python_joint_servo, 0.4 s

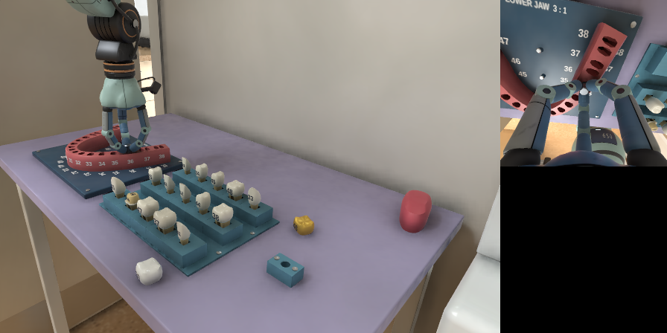R joints -21 23 100 -4 48 135, 445 178 61, 0 1 -100, -36 -93 -1, 9, tips 0 -12 146, 11 6 146, -11 7 146. Torso joints 198. Base. Camera 94 -510 335, 68 62 -40, 68 -73 4
arm.servo_j([-0.365, 0.398, 1.743, -0.075, 0.832, 2.351])
arm.gripper.move(0.009)
arm.move_thumb(0.000, -0.012, 0.146)
arm.move_index(0.011, 0.006, 0.146)
arm.move_middle(-0.011, 0.007, 0.146)
torso.move(0.198)
base.move(0.000, 0.000, 0.000)

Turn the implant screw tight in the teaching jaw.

arm.servo_j([-0.368, 0.396, 1.747, -0.080, 0.830, 2.942])
arm.gripper.move(0.000)
arm.move_thumb(0.000, 0.004, 0.138)
arm.move_index(-0.006, -0.004, 0.134)
arm.move_middle(0.008, -0.007, 0.133)
